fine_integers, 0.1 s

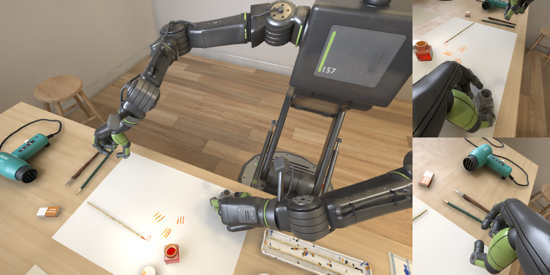R 512 -533 49, 25 8 -97, 17 -98 -3, 11, tips 17 28 106, 18 65 107, 6 43 74, -10 40 66, -21 39 59. L 481 -201 17, -53 -41 -74, -61 79 0, 31, tips 15 -15 124, 15 -78 125, 6 -44 74, -10 -40 66, -21 -39 60. Camera 780 -129 559, -63 -28 -72, -41 91 1
51171,-53303,4946,-30501,-2615,-3986,1064,1731,2835,10622,1755,6466,10749,633,4333,7435,-972,4002,6624,-2132,3866,5920,48140,-20104,1691,7793,-22980,3029,3062,1525,-1531,12403,1504,-7826,12545,597,-4360,7424,-974,-4012,6599,-2082,-3900,5964

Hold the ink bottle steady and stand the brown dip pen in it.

51859,-57915,4454,-30904,-1590,-3509,1057,1725,2871,10637,1758,6521,10765,679,4342,7417,-972,4002,6540,-2109,3867,5908,48150,-20091,1690,7791,-22979,3024,3096,1529,-1515,12403,1534,-7849,12511,597,-4381,7489,-978,-4014,6610,-2044,-3904,5968
